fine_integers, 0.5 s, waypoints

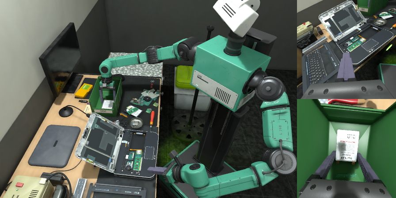R 355 -544 24, 15 14 -98, 70 -72 0, 69. L 492 10 104, 28 -77 -58, -96 -22 -17, 0. Camera 821 357 963, -49 -55 -68, -75 66 1
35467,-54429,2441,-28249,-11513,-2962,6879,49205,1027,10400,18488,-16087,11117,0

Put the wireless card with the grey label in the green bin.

35493,-54333,3383,-28253,-11511,-2998,7979,49195,1058,10404,18484,-16078,11119,21
